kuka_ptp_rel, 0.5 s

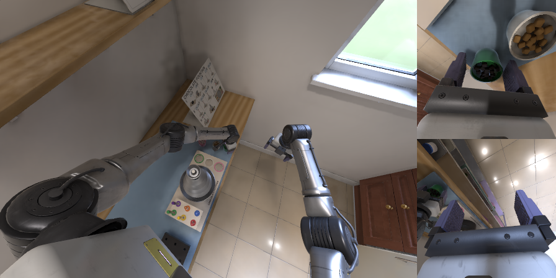R joints 58 5 -58 57 49 -93 41, 628 -45 1030, 0 0 -100, 0 -100 0, 94. L joints 50 20 -77 52 60 -66 6, 576 188 843, 0 0 -100, 48 88 0, 68. Torso joints 613. Base. Camera 209 41 1663, 36 30 -88, 64 -77 0

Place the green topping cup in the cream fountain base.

L: PTP_REL {A1 -0.04, A2 0.08, A3 -0.17, A4 0.33, A5 -0.53, A6 0.14, A7 0.53}
L: GRIP(50.3)
